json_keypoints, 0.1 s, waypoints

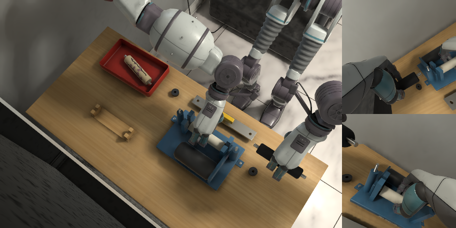R 622 -4 56, 10 2 -99, 99 -2 10, 29, tips 22 33 153, 30 82 155, 6 83 154. L 597 231 172, 0 0 -100, -100 1 0, 29, tips 21 -33 153, 30 -82 155, 6 -82 155. Base. Camera 948 181 1142, -27 -28 -92, -60 80 -7
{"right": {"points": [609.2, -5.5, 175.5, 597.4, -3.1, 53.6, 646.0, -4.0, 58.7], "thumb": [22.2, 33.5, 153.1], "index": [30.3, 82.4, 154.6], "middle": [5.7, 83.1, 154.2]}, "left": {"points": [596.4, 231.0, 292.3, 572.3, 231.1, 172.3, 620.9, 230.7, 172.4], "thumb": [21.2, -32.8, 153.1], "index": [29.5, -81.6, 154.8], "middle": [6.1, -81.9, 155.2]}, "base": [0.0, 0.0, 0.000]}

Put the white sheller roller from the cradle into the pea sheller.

{"right": {"points": [608.7, -4.9, 173.8, 595.0, -3.5, 51.7, 647.8, -4.4, 57.3], "thumb": [22.1, 31.3, 153.0], "index": [30.2, 83.8, 154.4], "middle": [5.7, 85.6, 154.1]}, "left": {"points": [597.0, 230.6, 292.6, 580.4, 230.6, 172.6, 613.7, 230.4, 172.6], "thumb": [22.2, -46.2, 150.2], "index": [29.6, -74.2, 152.9], "middle": [6.1, -75.9, 153.1]}, "base": [-0.3, 0.0, 0.000]}
